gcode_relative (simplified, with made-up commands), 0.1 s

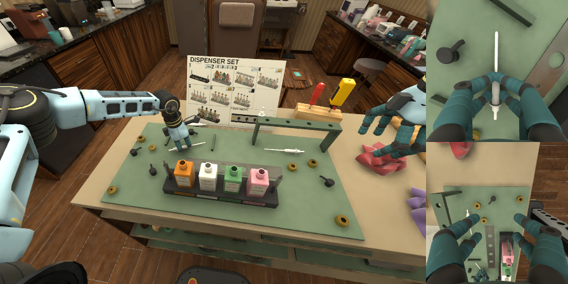R 442 -348 258, 0 0 -100, -100 -1 0, 55, tips 19 -36 131, 19 35 131, -19 35 131, -19 -35 131. L 551 183 33, 7 -12 -99, -87 -49 0, 0, tips 19 1 129, 19 -6 130, -19 -14 130, -19 10 130. Base. Camera 132 10 546, 66 9 -74, 13 -99 0

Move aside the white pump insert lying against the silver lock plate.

T1 G91 G1 X0.0 Y0.0 Z0.0 A0.0 B0.0 C0.0 S55.6
T2 G91 G1 X-0.1 Y0.3 Z-0.5 A0.0 B0.0 C0.0 S0.2
T2 M100 (thumb) 0.0 2.7 2.3
T2 M100 (index) 0.0 -4.3 3.5
T2 M100 (middle) 0.0 -3.4 2.4
T2 M100 (ring) 0.0 3.5 2.5
